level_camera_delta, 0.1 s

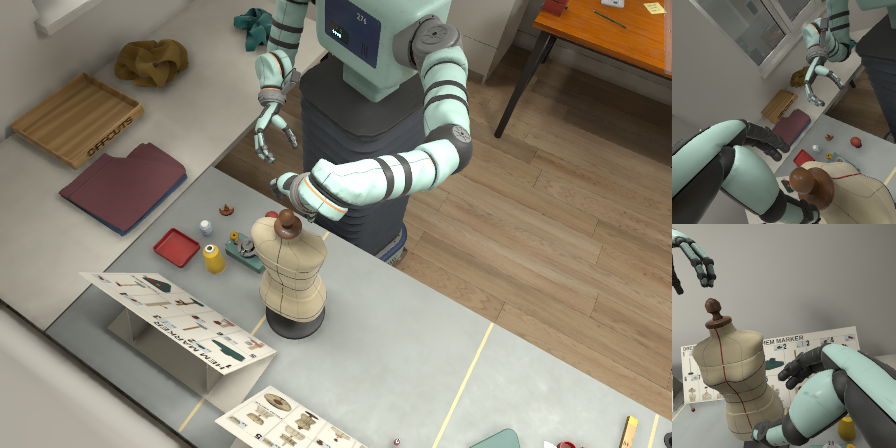R -93 862 738, 54 56 -63, -76 0 -66, 50, tips 13 8 105, 17 71 105, 3 70 105. L -47 735 499, 2 100 7, 73 3 -68, 60, tips 13 -3 105, 20 -76 106, 5 -75 105. Base. Camera 1263, 3 85 53, 100 -3 0

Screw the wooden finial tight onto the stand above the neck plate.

R501499499500500500501t500500500i500500500m500500500 L525501492508484497501t500499500i500500500m500500500 B500500500
